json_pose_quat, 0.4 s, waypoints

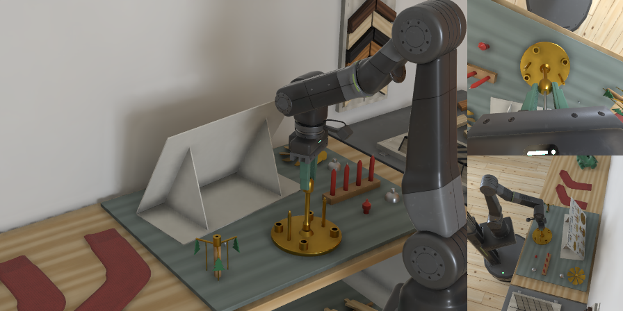R 404 -168 984, 0 0 -100, 4 100 0, 25. Camera -128 1289 1806, 40 -80 -44, -90 -44 -1
{"arm": {"position": [0.404, -0.168, 0.984], "rotation": [0.001, -0.020, -1.000, 0.000], "gripper": 0.025}}

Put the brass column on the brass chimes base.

{"arm": {"rotation": [0.001, -0.019, -1.000, 0.000], "gripper": 0.036}}
